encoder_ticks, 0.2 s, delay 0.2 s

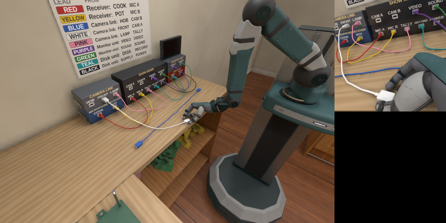R joints 55 46 141 -69 67, 362 -364 14, 79 -17 -59, -21 -98 0, 14, tips 15 26 124, 15 67 126, 6 43 74. Torso joints 650. Base. Camera 880 -35 540, -58 -53 -62, -67 74 0
2671,2574,3649,1264,2806,14,15,26,124,15,67,126,6,43,74,650,0,0,2048

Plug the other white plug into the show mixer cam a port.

2672,2574,3649,1265,2806,5,15,31,124,16,58,126,6,43,73,650,0,0,2048
